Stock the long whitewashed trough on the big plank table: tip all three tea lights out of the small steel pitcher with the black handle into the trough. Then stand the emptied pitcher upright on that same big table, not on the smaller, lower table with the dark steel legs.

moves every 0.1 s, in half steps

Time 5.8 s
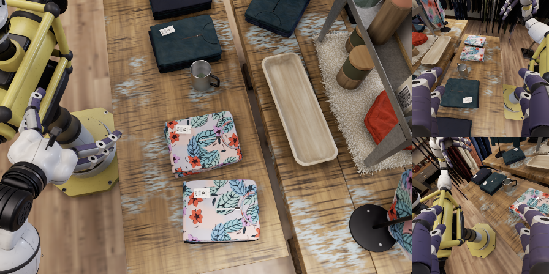C568 R397719352510559580583539461202t529383735i529616735m471616735r471384735e346765230 L421719514522561424404499471202t529617735i529383734m471383734r471617734e354755640

hold
R509508512500502500500
R521520531498504499500
R536534553495508497500
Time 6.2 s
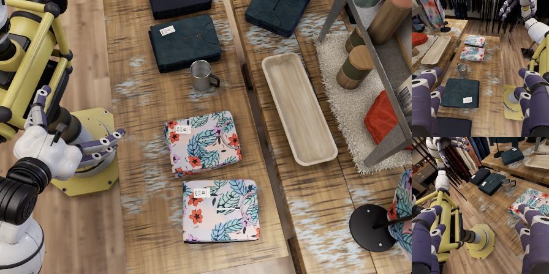C568 R400721355511559580583539460202t529383735i529616735m471616735r471384735e348765231 L421719514522561424404499471202t529617735i529383734m471383734r471617734e354755640

R544540567493512496500
R548542577493516496500
R549544579494518494500e530486520
R552546581492518493500e536480526
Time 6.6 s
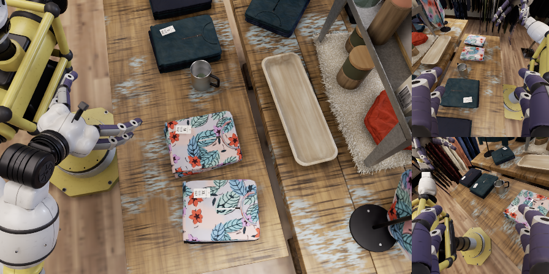C568 R412732372521564574578534448202t529383735i529616735m471616735r471384735e356763236 L422719514522561424404499471202t529617735i529383734m471383734r471617734e354755640

R552544581493518492500e538478529
R553548584493518492500
R553548584493518492500
R552546581496518491500
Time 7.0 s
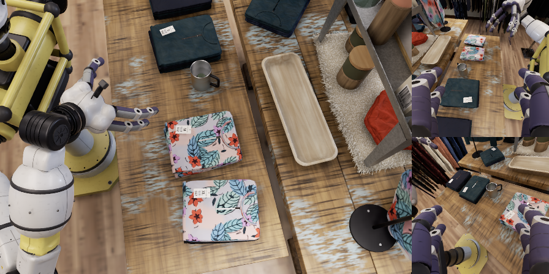C568 R424742390532568566572527436202t529383735i529616735m471616735r471384735e367758244 L421719514522562424404499471202t529617735i529383734m471383734r471617734e354755640

R552544581496518491500
R552548581494520490500
R554548582493518492500
R550548580496518491500
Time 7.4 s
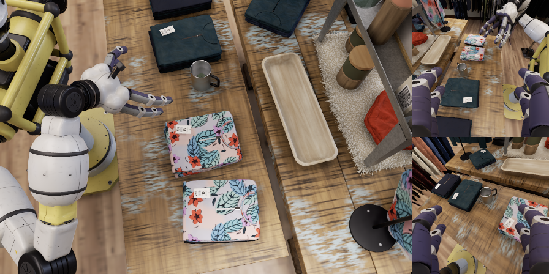C568 R434751405542569558565521427202t529383735i529616735m471616735r471383735e379753256 L421719514522562424404499471202t529617735i529383734m471383734r471617734e354755640

R553552580496518491500e551480564
R553552580494518490500e550478569
R554552578494518490500e552484574
R555556576494518490500e551490579
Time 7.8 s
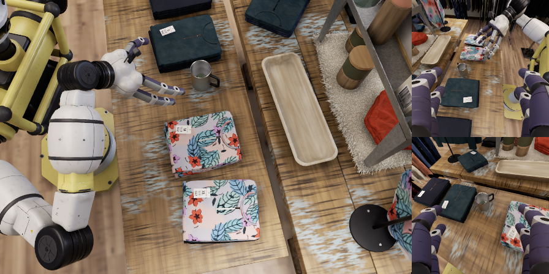C568 R448764423554570547555513417202t529383735i529617735m471616735r471383735e390748272 L421719514522562424404499471202t529617735i529383734m471383734r471617734e354754640

R556560574494518490500e549494579
R556564572496518491500
R554564566496516491500
R556570563494516490500
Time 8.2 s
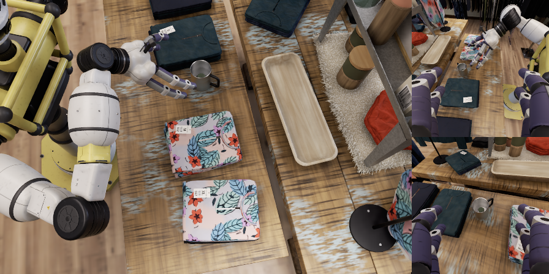C568 R460777437562569536544507411202t529383735i529617735m471616735r471383735e401747290 L421719514522562424404499471202t529617735i529383734m471383734r471617734e354754640

R556574558494518490500
R551576551496516491500
R548574542496514491500
R541566529498512492500
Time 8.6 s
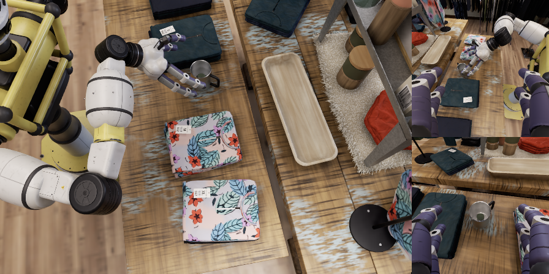C568 R471793447569567526534501406202t529383735i529617735m471616735r471383735e408751307 L421719514522562424404499471202t529617735i529383734m471383734r471617734e354755640

R534558522500506493500
R527546513500502496500
R522536506
R514522504
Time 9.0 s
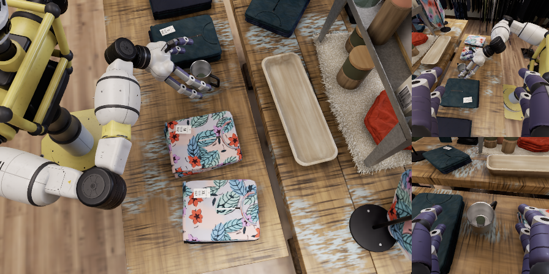C568 R477802450571566524531500405202t529383735i529617735m471616735r471383735e410756312 L421719514522561424404499471202t529617735i529383734m471383734r471617734e354755640

R506510501
hold
hold
Rt500501500i500499500m500499500r500501500
R503502499t500512500i500488500m500488500r500512500
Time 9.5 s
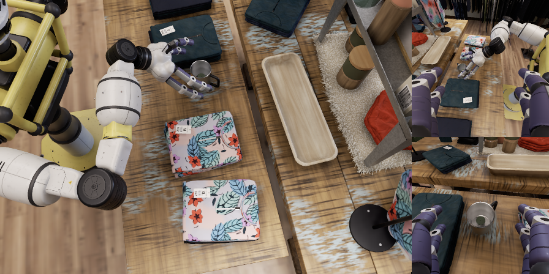C568 R477803450571566524532500405202t529384735i529616735m471616735r471384735e410757312 L421719514522561424404499471202t529617735i529383734m471383734r471617734e354755640

R504504500
R506506501t500511500i500489500m500489500r500511500
R505506503t500506499i500490499m500490499r500510499
R505506503t500505500i500489500m500489500r500511500
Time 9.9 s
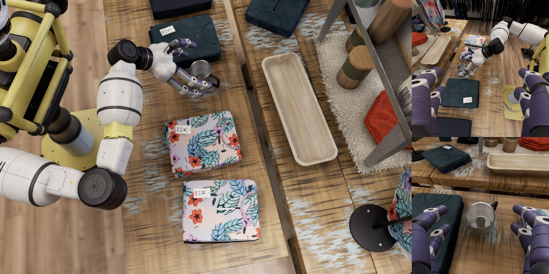C568 R478804450571566524532500405175t529398735i529599735m471599735r471401735e410758312 L421719514522561424404499471202t529617735i529383734m471383734r471617734e354755640

R506506501t500505500i500489500m500489500r500511500
R508508502t500507500i500488500m500488500r500512500
R508508502t500508500i500489500m500489500r500511500
R505508503t500508500i500489500m500489500r500511500
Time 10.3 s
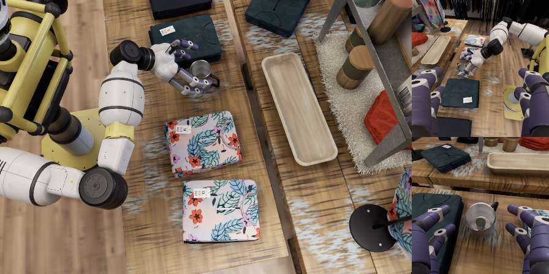C568 R480806451571566524532500405153t529407735i529585735m471585735r471415735e411759313 L421719514522561424404499471202t529617735i529383734m471383734r471617734e354755640

R506508501t500509500i500488500m500488500r500512500
R506510501t500509500i500488500m500488500r500512500
R506510501t500509500i500488500m500488500r500512500
R505512503t500509500i500488500m500488500r500512500
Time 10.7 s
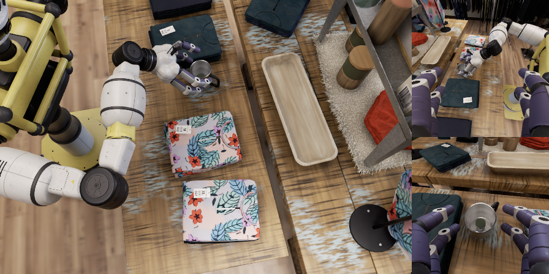C568 R481807451571566524532500405128t529418735i529572735m471571735r471428735e411760313 L421719514522561424404499471202t529617735i529383734m471383734r471617734e354755640

R503512502t500510500i500490500m500490500r500510500
R503514502t500510500i500495500m500495500r500505500
R503514502t500510500i500497500m500497500r500503500
R503514502t500510500
